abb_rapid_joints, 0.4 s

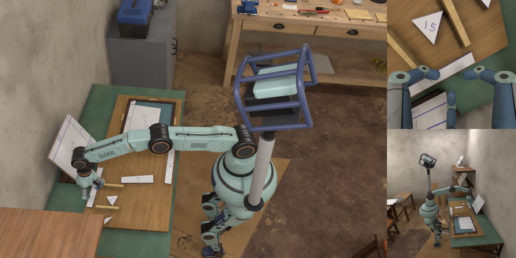R joints -11 68 37 3 68 -19, 681 149 63, 0 8 -100, 88 48 4, 48, tips 0 -32 133, 28 16 133, -28 16 133. Torso joints 305. Base. Camera 239 897 1443, -2 -65 -76, -100 -4 6
MoveAbsJ [-10.7,68.4,36.8,3.4,68.3,-19.5], vmax, fine, tool0;
g_MoveTo 47.9;
Set_thumb [0.0,-31.8,133.2];
Set_index [27.7,16.0,133.0];
Set_middle [-27.7,15.9,133.1];
Set_torso [305.2];
Set_base [0.0,0.0,0.0];

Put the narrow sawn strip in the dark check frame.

MoveAbsJ [-10.3,69.9,39.0,3.5,64.6,-20.2], vmax, fine, tool0;
g_MoveTo 41.4;
Set_thumb [0.0,-30.0,132.3];
Set_index [23.7,14.1,131.5];
Set_middle [-23.7,14.0,131.6];
Set_base [0.0,0.4,0.0];
